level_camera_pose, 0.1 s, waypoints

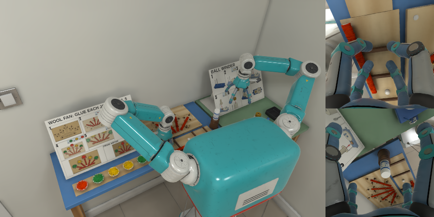R 434 815 1064, 0 100 -1, -70 0 -71, 126, tips 0 -73 123, 72 0 123, 0 72 123, -72 0 123. L 27 983 848, -3 100 0, -91 -2 42, 35, tips 0 24 123, 24 0 123, 0 -24 124, -24 0 123. Base. Camera 1834, 2 65 76, 100 -2 0
R608704516500600499430500429126t500500500i500500500m500500500r500500500 L507746462497600500409498542035t500500500i500500500m500500500r500500500 B500500500

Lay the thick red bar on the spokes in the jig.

R608704516500600500430500428126 L508746457499600500406500533034m500501500r501500500 B499500500
